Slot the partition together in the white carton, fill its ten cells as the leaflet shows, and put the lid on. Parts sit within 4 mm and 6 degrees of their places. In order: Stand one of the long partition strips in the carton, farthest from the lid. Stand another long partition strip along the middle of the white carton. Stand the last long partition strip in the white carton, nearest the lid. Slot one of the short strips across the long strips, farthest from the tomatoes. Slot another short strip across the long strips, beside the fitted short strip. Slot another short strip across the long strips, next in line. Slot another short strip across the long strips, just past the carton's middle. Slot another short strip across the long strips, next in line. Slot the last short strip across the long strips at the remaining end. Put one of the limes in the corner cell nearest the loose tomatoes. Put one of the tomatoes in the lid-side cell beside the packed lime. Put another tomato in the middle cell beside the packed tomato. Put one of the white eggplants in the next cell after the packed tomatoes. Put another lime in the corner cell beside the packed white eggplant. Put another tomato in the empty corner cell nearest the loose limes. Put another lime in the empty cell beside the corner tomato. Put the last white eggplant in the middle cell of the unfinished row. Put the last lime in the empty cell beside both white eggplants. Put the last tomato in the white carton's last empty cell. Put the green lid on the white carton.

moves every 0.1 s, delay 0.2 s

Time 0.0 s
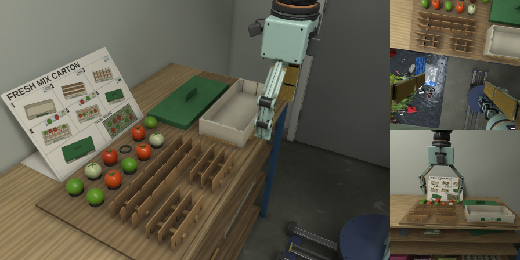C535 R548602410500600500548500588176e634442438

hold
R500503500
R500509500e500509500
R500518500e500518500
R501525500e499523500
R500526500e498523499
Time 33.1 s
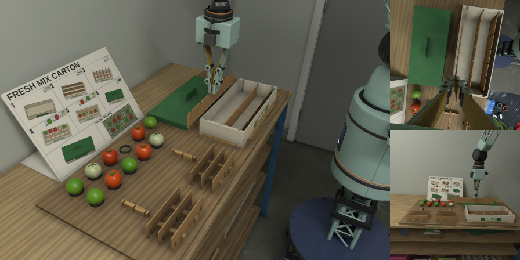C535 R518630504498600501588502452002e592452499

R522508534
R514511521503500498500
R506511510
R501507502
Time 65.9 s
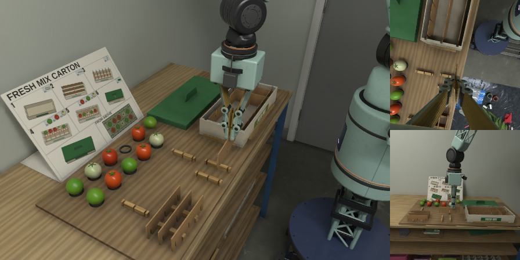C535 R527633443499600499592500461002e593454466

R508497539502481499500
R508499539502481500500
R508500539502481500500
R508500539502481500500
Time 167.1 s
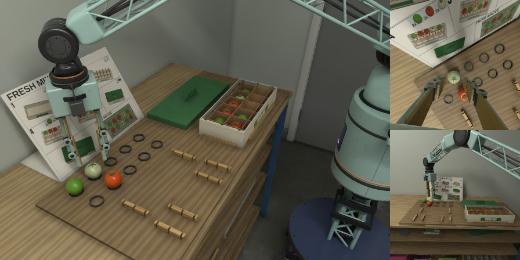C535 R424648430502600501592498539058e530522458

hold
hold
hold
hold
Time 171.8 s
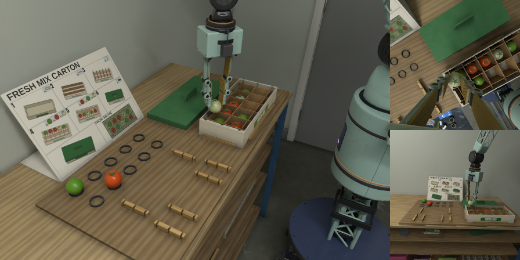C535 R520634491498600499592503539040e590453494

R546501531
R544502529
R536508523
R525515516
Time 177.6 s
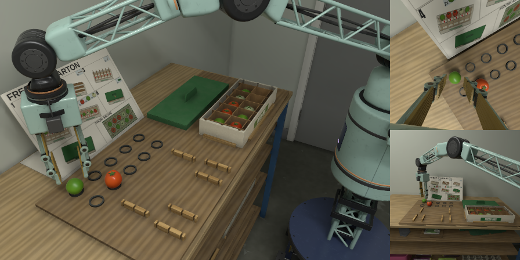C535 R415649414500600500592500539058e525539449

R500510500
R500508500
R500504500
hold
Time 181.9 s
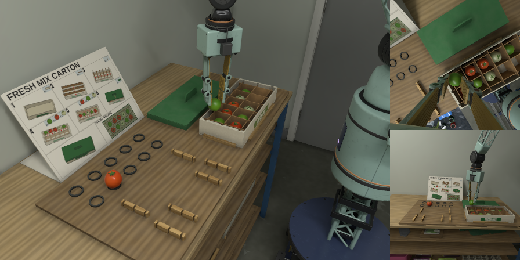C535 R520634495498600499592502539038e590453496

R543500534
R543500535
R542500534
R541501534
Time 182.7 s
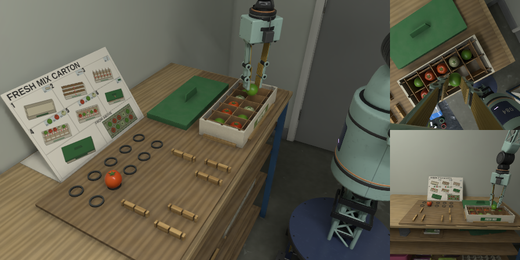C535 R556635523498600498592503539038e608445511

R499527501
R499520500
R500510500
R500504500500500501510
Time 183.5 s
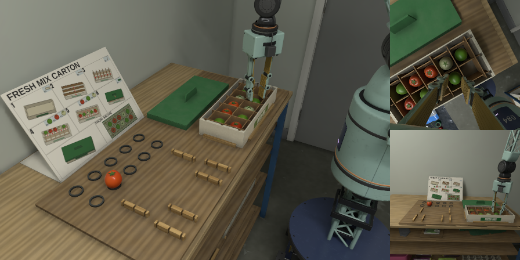C535 R560648526500600500592500539048e595451516

hold
R499493499500500500510
R496485496
R485481486500501500500
R472484475
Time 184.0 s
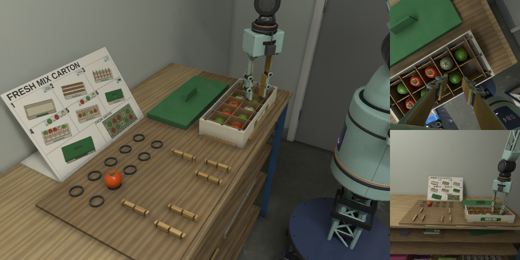C535 R559646526500600500592500539049e597451516

R462490467
R459496464500501500500
R458500463
R458501462498501501500
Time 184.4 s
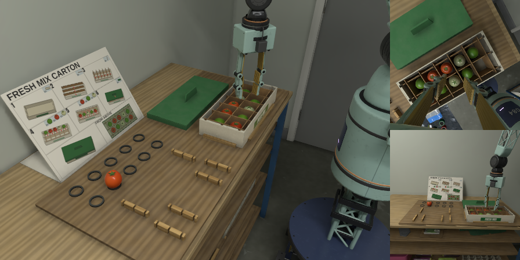C535 R547640515500600501592499538059e599449508

R458501463498501501500
R458501462498501501500
R459500462
R459500463498501502500
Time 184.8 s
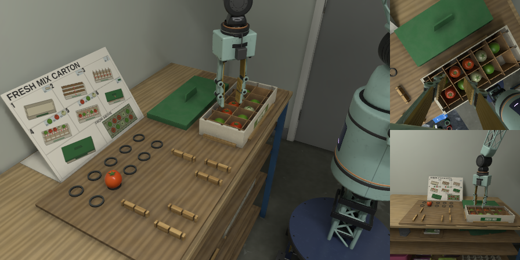C535 R530640499501600502593498536059e590453498

R458501463
R458502462498501502500
R458501462498501502500
R458501462498502502500
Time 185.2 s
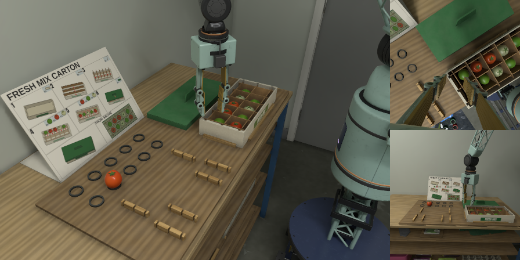C535 R512640484501600502594498535059e581459489

R458501463
R459501463
R459501463499501502500
R458501462
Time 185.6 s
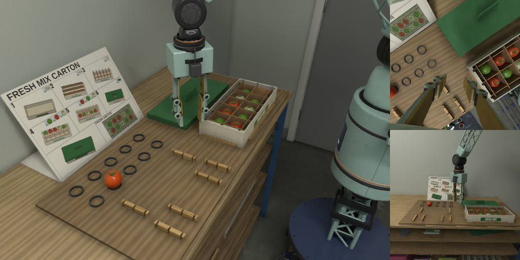C535 R495640468501600501594498533059e572466480

R458501463499501502500
R459501463
R458501463498501502500
R458502462
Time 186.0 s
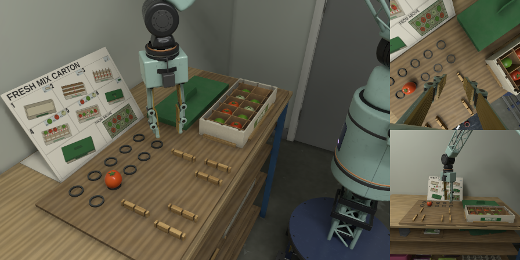C535 R477640453501600501595498531059e563475472

R458502463499502502500
R458502462
R458504463499501502500
R459508465
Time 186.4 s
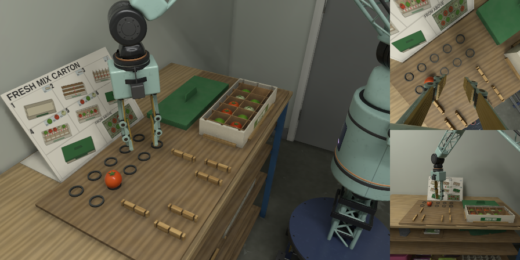C535 R460640437502600501596498529059e553487463

R466515469499501502500
R473520476
R484519486
R493515494498500503500
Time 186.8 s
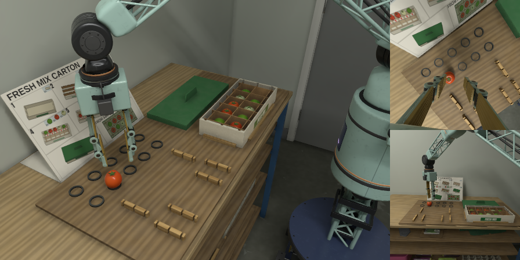C535 R444644423502600502596497528059e543502454

R498508499
hold
hold
hold
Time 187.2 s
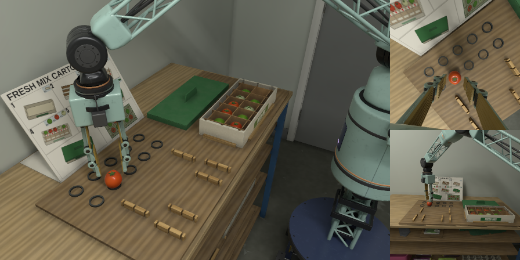C535 R441649420501600500596499528059e539508452

hold
hold
hold
R500504500
R500508500500501500500
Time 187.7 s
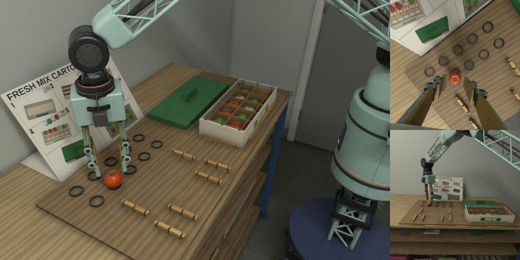C535 R441649420500600500596500528059e540508452

R500512500
R500512500
R500510499
R500508499
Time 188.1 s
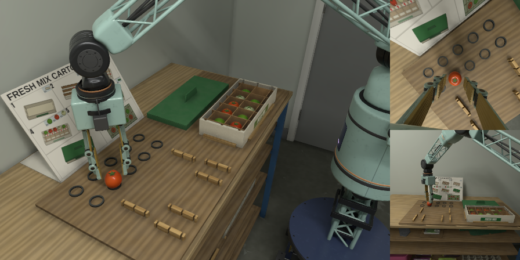C535 R441652420500600500596500527059e539509452

R500504500
hold
hold
R500499500500500500476
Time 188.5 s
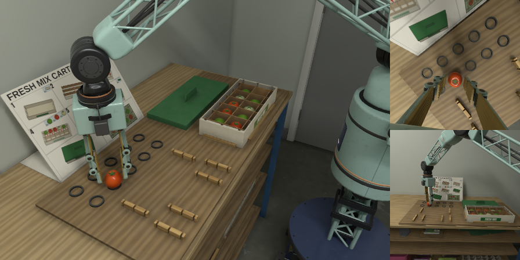C535 R441655420500600500596500527059e538511452

R500500500
hold
hold
hold
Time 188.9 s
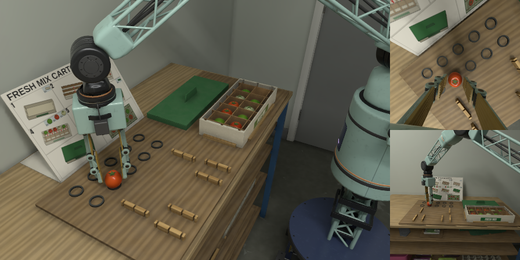C535 R441655420500600500596500527048e538511452

hold
hold
hold
R500491500
R501481500500499500500
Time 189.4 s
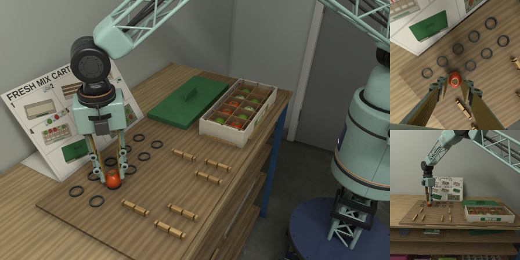C535 R441655420500600500596500527039e538511452

R504467504500495500500
R509460509500489500500
R520462519500485499500
R529472528500482499500
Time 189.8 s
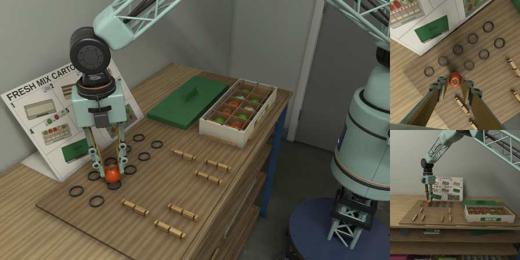C535 R442648421499600500595501530039e541506453

R535484533501481498500
R537489536501481498500
R537495536501481498500
R538498536501481498500
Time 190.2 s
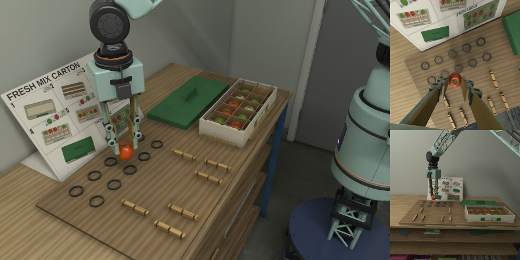C535 R453635431498600499585502553039e551490460

R538499536501481498500
R538499536502481497500
R537499537502481497500
R537500536501481498500
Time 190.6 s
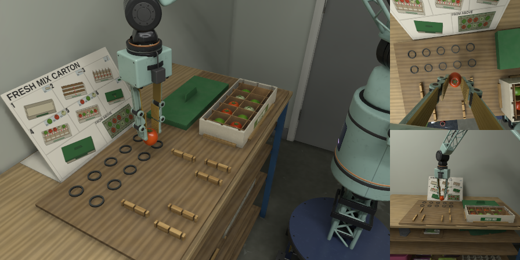C535 R469634446498600499566503575039e561477469

R538500536501481498500
R538500537501481498500
R537500537502481498500
R538500537502481498500
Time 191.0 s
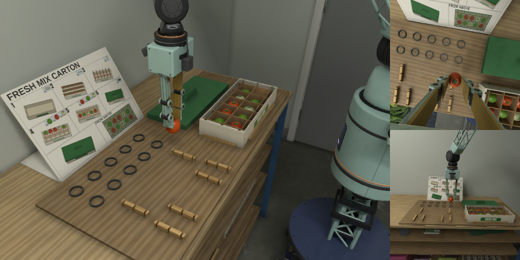C535 R485634462498600499542502591039e570468477

R538500536501481498500
R537500536501481499500
R537500536501481499500
R538499536502481498500
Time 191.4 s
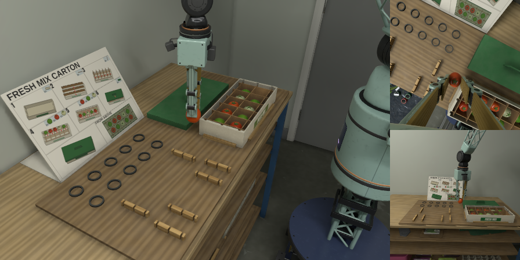C535 R501634477499600499514501599039e579460486

R538499536502481498500
R538500536502481498500
R537500536501481498500
R537500536501481498500
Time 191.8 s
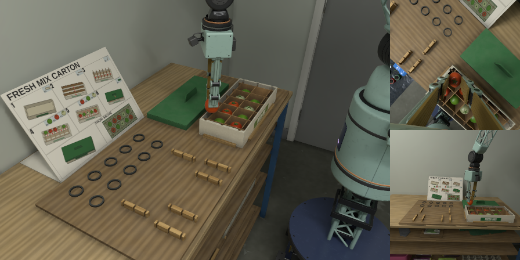C535 R517634492498600499485501599039e588454494

R538500537502481499500
R538500536502481499500
R537500536502481498500
R538500536502481498500
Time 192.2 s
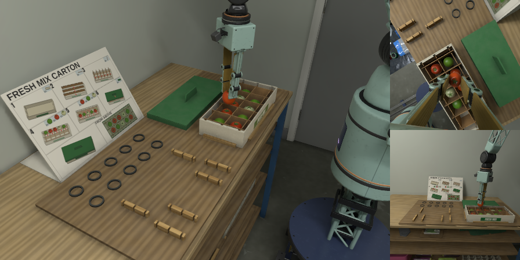C535 R534634508498600498458501591039e597449503

R538500536502481498500
R538500536502482499500
R537501536502482499500
R535502535502482498500
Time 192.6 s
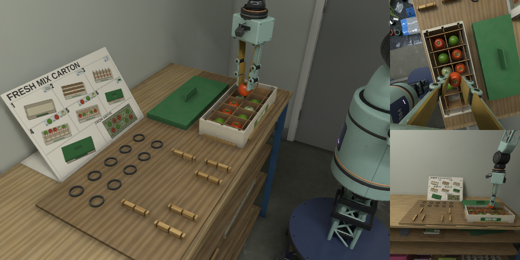C535 R550634523499600498433500575039e606446511

R529507529502484498500
R521515521503487498500
R511524511503492498500
R503529503
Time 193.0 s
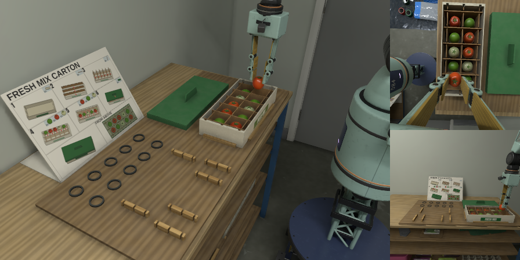C535 R564635537498600498416499555039e613444519

R499526500
R499517500
R500507500
R500503500500500501511
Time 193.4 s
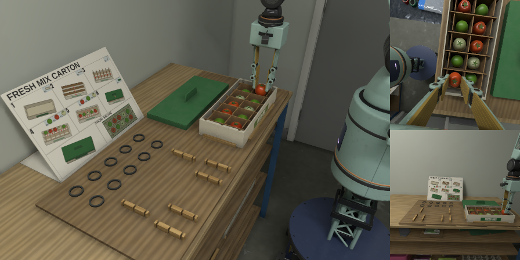C535 R567646540500600500413500548039e602450525

hold
hold
hold
hold
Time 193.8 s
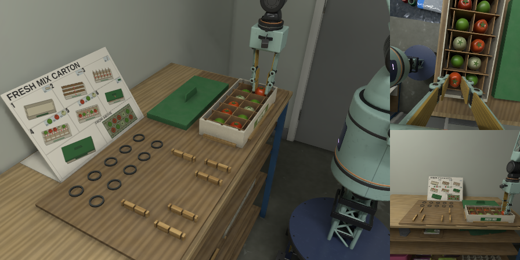C535 R567648540500600500413499548041e600451526

hold
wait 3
R499493500500500500476
R495486501
R483482501
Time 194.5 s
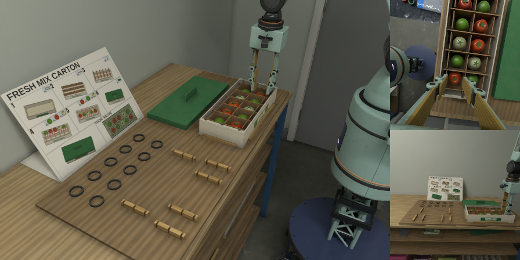C535 R567648540500600500413499548050e600451526

R467483502
R456489502499500499500
R451495502
R448500502
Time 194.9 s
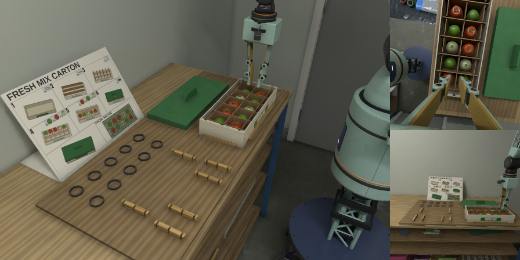C535 R558641540499600501413499549026e604448522

R448501502
R448501503
R449501503
R449500503
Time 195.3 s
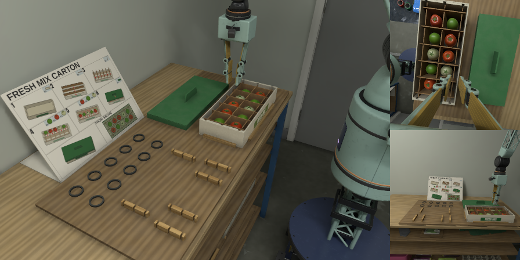C535 R536640542501600500413501548026e594453522

R448501502
R448502502
R450503502
R457508502
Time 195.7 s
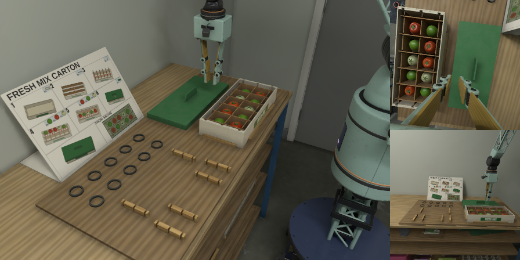C535 R514640543502600500413502548026e582460522

R466512501
R480513501
R492511501
R499506501
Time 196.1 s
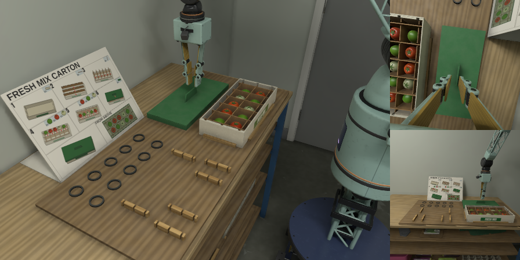C535 R497644543502600499413502548026e571469523

R500503500
hold
hold
hold
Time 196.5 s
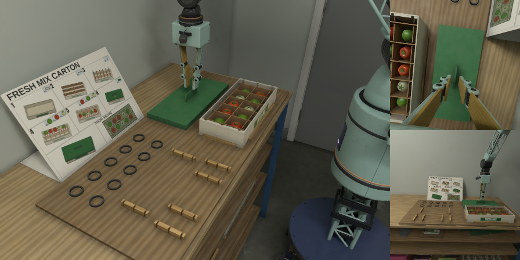C535 R496646543500600500413500548026e569471524

hold
hold
R500506500
R500512499
R499518499
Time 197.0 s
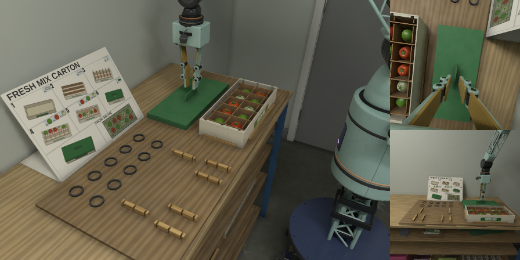C535 R496646543500600500413500548026e569470524

R499519499
R500515500
R500510500
R500504500
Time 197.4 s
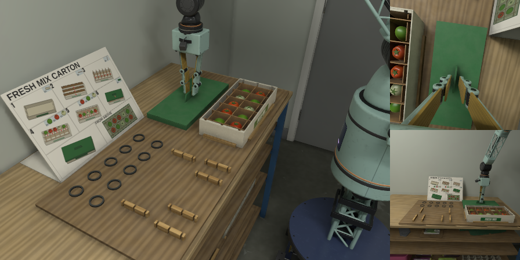C535 R496654543500600500413500548026e565474524

hold
hold
R500500500500500500474
hold
